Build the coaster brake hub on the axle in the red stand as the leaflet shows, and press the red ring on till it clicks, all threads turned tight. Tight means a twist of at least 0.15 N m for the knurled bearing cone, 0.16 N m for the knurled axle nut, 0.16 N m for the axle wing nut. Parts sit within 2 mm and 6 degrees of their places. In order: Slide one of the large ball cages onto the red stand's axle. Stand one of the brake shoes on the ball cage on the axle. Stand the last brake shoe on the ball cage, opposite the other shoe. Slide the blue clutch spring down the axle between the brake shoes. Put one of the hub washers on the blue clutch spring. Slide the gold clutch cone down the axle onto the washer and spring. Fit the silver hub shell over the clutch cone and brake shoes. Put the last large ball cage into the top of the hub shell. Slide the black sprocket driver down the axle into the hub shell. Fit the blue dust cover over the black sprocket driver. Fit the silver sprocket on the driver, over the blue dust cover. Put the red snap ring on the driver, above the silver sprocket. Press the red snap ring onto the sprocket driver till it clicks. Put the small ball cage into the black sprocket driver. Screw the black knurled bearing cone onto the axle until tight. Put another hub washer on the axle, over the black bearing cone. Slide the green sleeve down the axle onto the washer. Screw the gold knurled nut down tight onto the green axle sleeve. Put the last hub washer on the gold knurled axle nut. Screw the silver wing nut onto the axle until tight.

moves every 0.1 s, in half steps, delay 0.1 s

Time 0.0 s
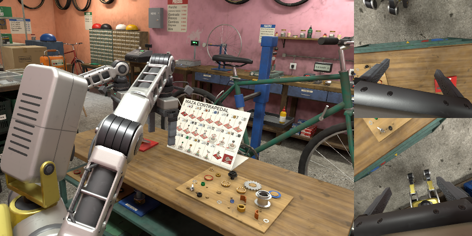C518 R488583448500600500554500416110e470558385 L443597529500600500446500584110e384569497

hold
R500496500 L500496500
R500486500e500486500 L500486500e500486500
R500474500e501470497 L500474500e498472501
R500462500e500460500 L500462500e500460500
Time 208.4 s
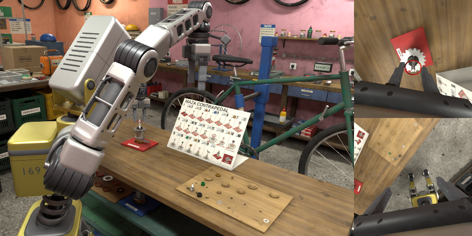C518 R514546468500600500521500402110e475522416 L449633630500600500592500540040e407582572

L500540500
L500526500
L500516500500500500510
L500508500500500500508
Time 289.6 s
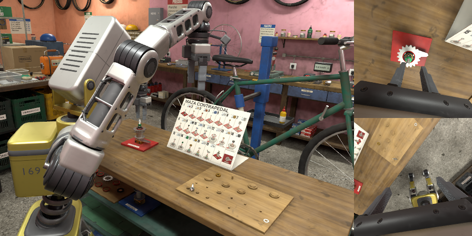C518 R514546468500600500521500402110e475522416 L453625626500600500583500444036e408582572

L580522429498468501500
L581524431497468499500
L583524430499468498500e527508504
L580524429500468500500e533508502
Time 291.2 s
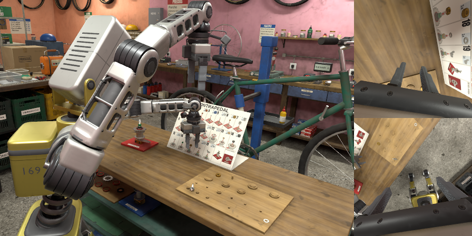C518 R514546468500600500521500402110e475522416 L523643565500600500593500536036e451593563

L579526431502470499500
L578530433502472499500
L570538439500478500500
L561544447500484500500
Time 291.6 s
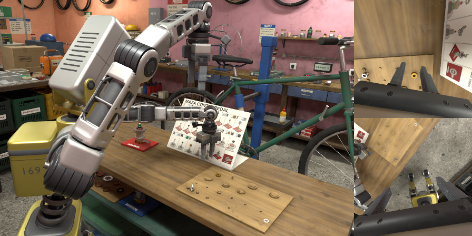C518 R514546468500600500521500402110e475522416 L540649550500600500583500556036e468596550

L545542463
L529532476501498497500
L514518488
hold
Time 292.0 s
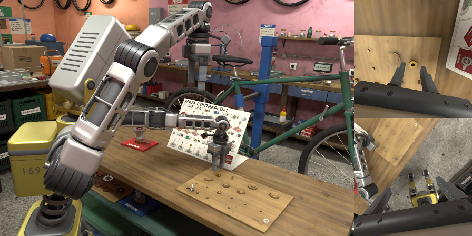C518 R514546468500600500521500402110e475522416 L551658541500600500579500562036e479598537

L500502500500500500500
hold
hold
L501512502
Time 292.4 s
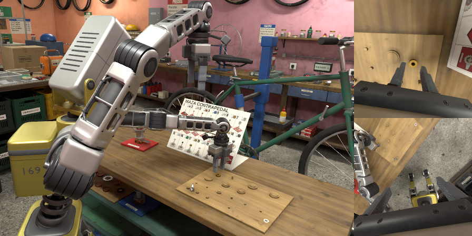C518 R514546468500600500521500402110e475522416 L551658541500600500579500562036e479598536

L499524503
L498528501
L500522500
L500516500
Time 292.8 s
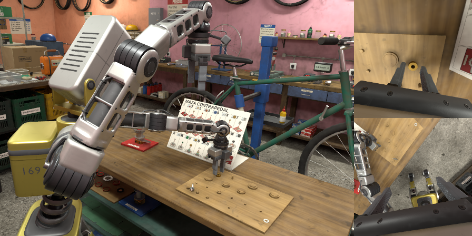C518 R514546468500600500521500402110e475522416 L551662541500600500579500562036e479600535

L500510500
L500506500
hold
hold
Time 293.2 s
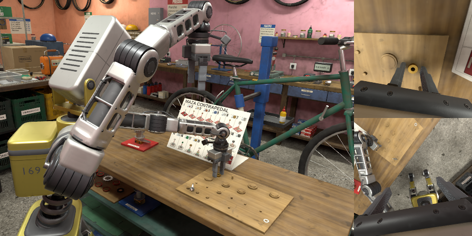C518 R514546468500600500521500402110e475522416 L551665541500600500579500562036e480601534

L500500500500500500464
hold
hold
hold
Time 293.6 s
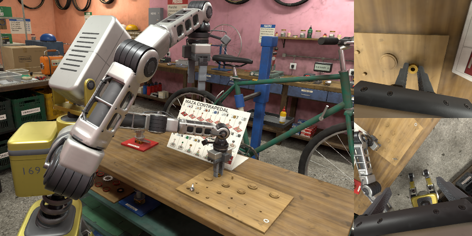C518 R514546468500600500521500402110e475522416 L551665541500600500579500562023e480601534

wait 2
L500476500
L500450500
L499422503
L496404505500498500500
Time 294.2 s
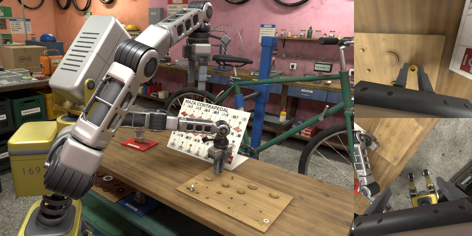C518 R514546468500600500521500402110e475522416 L551660541500600500579500562023e479599536

L486396512500494500500
L476400521498490501500
L458410535498486501500
L445424547500482500500
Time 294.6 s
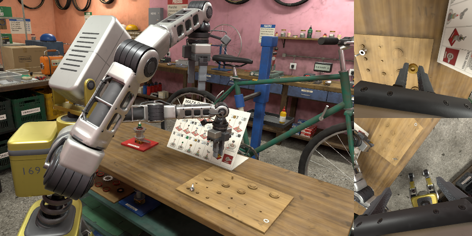C518 R514546468500600500521500402110e475522416 L548638544500600500576500565023e476590543

L433446559500476500500
L425466564498472501500
L420482568498472501500
L418494572501470502500
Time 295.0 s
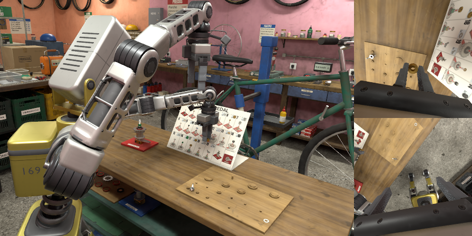C518 R514546468500600500521500402110e475522416 L534626556501600500564500577023e464587556

L418500572499470503500
L418500572498470501500
L418500572500470500500
L420500571500470500500
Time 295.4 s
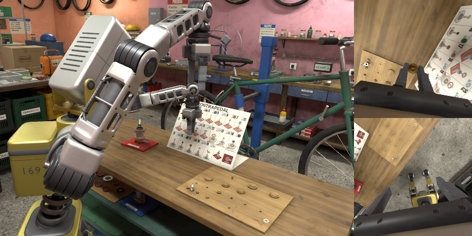C518 R514546468500600500521500402110e475522416 L514625573500600500542500591023e442587568

L420500571500472500500
L418500572500472500500
L418500572501470502500
L418500572501470502500
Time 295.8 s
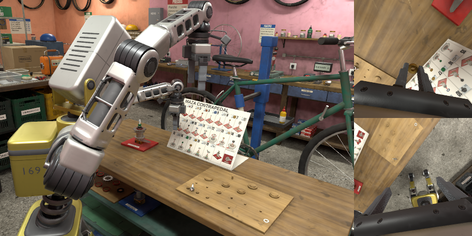C518 R514546468500600500521500402110e475522416 L498625587501600500524500597023e430587571

L420500571500470500500
L420500571500470500500
L418500572500470500500
L418500572500470500500
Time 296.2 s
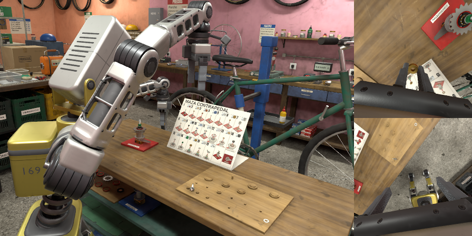C518 R514546468500600500521500402110e475522416 L481625602500600500501500600023e417584572

L418500572500470500500
L420500571501472502500
L421500569501472502500
L428500565500474500500
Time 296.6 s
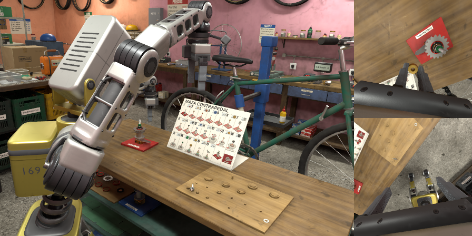C518 R514546468500600500521500402110e475522416 L463625618500600500479500598023e409582572

L442500551500480500500
L460500534501486502500
L481500518501492502500
hold
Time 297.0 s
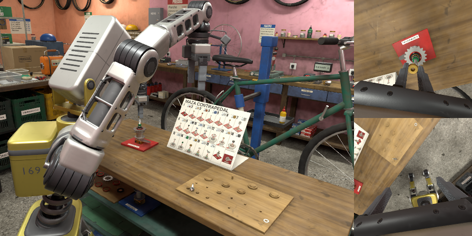C518 R514546468500600500521500402110e475522416 L450625629500600500464500593023e408582572

hold
hold
L500504500500492500500
L500510500500484500500
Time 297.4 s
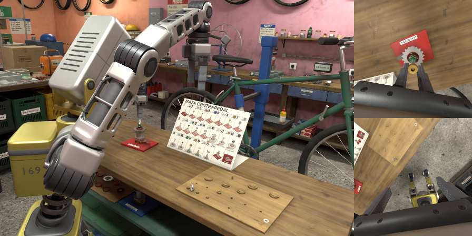C518 R514546468500600500521500402110e475522416 L449625630500600500463500593023e409582572

L499512498500482500500
L499510498502482499500
L500514500500488500500
L500518500500494500500
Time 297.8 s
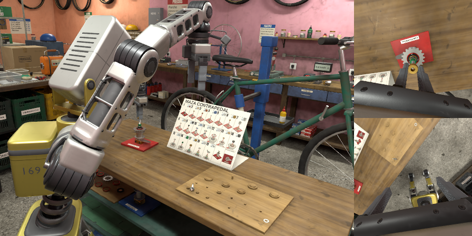C518 R514546468500600500521500402110e475522416 L449627630500600500450500587023e407582572

L500524500500490500500
L500524500500484500500
L500522500500486500500
L500518500500492500500
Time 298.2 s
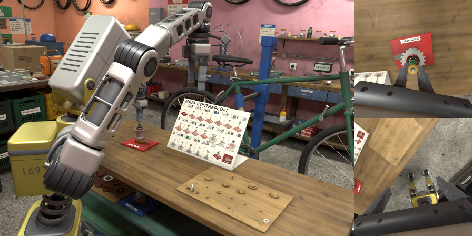C518 R514546468500600500521500402110e475522416 L449632630500600500444500583023e407582571

hold
hold
L500502500500542500500
L500502500500586500500
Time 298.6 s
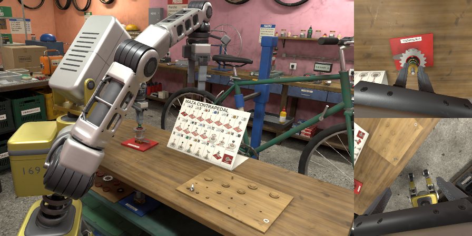C518 R514546468500600500521500402110e475522416 L449634630500600500441500581023e407582571

L502502499500604500500
L502502499500606500500
L501502497500606500500
L501502497500604500500
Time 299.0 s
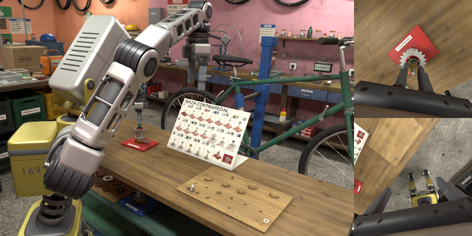C518 R514546468500600500521500402110e475522416 L449634630500600500516500599023e407582571

L501502497500604500500
L501502497500606500500
L501502497500606500500
L501502497500606500500
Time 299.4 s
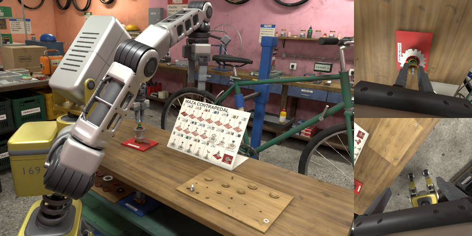C518 R514546468500600500521500402110e475522416 L449634630500600500575500566023e407582571

L501502497500606500500
L501502497500606500500
L501502497500604500500
L501502497498604501500
